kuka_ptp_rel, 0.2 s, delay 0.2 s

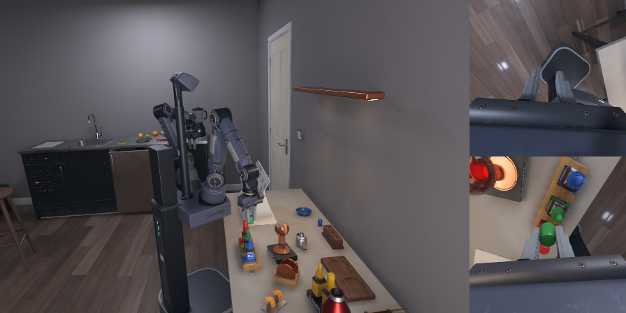R joints 37 -3 -56 117 -2 45 -1, 36 -526 185, 1 0 -100, -100 3 -1, 23. L joints 33 -17 1 111 -17 75 0, 239 410 329, 1 0 -100, 50 -87 1, 25. Torso joints 577. Base. Camera -708 -1471 808, 56 79 -26, 81 -59 -4

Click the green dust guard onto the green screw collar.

R: PTP_REL {A1 0.67, A2 1.37, A3 -0.57, A4 0.31, A5 2.35, A6 -0.82, A7 -2.53}
R: GRIP(0.0)
